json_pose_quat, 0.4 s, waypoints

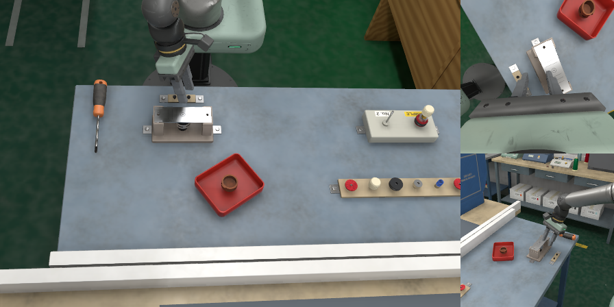R 509 -56 96, 24 25 -94, 93 -35 14, 37. Base. Camera 1269 -106 1067, -51 13 -85, 7 99 10
{"arm": {"position": [0.509, -0.056, 0.096], "rotation": [0.036, -0.803, -0.569, -0.173], "gripper": 0.037}, "base": [0.000, 0.000, 0.000]}

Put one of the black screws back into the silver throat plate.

{"arm": {"position": [0.466, -0.050, 0.056], "rotation": [0.138, -0.848, -0.373, -0.349], "gripper": 0.017}}
